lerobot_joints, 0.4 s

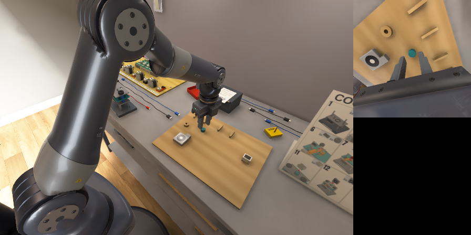R joints 12 43 75 0 62 -83, 557 -107 52, 0 0 -100, 94 -34 0, 31. Torso joints 438. Base. Camera 99 -297 522, 60 44 -67, 59 -81 0
{"j1.pos": 12.3, "j2.pos": 42.9, "j3.pos": 75.2, "j4.pos": 0.3, "j5.pos": 62.0, "j6.pos": -82.6, "grip.pos": 28, "t1.pos": 437.9, "forward.pos": 0.0, "left.pos": 0.0, "turn_left.pos": 0.0}

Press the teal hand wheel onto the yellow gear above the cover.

{"j1.pos": 12.3, "j2.pos": 44.0, "j3.pos": 75.7, "j4.pos": 0.3, "j5.pos": 60.4, "j6.pos": -82.6, "grip.pos": 28, "t1.pos": 437.9, "forward.pos": 0.0, "left.pos": -0.1, "turn_left.pos": 0.0}
